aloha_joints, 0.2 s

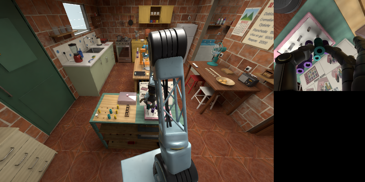R joints -1 28 -17 123 22 29 -60, 601 -110 1022, 7 3 -100, 88 46 8, 23, tips 0 -25 175, 30 94 177, 0 22 178, -30 95 177. Torso joints 605. Base. Head -15 41. Camera 22 181 1766, 73 -20 -65, -27 -96 0
[-0.024, 0.480, -0.293, 2.144, 0.382, 0.501, -1.048, 0.15, 0.000, -0.025, 0.175, 0.030, 0.094, 0.177, 0.000, 0.022, 0.178, -0.030, 0.095, 0.177, 0.605, 0.000, 0.000, 0.000, -0.268, 0.708]

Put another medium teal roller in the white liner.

[-0.016, 0.497, -0.283, 2.143, 0.389, 0.486, -1.054, 0.06, 0.000, -0.009, 0.170, 0.030, 0.094, 0.177, 0.000, -0.002, 0.167, -0.030, 0.095, 0.177, 0.605, 0.000, 0.000, 0.000, -0.268, 0.708]
